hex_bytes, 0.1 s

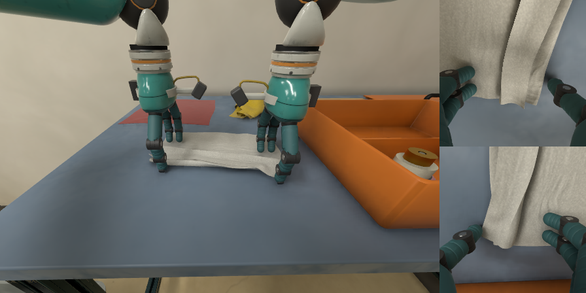R 100 182 249, 0 100 1, -2 -1 100, 72, tips 0 -46 146, 12 44 146, -12 44 146. L -106 182 284, 0 100 0, 2 0 -100, 86, tips 0 51 146, 12 -52 146, -12 -52 146. Base. Head 0 32. Camera 199, 0 53 85, 100 0 0

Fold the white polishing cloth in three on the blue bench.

8058007FC8008008006B780080080080080E7FF8008008008037EC7FF80B802800456800800800800800800800800800800800800800800
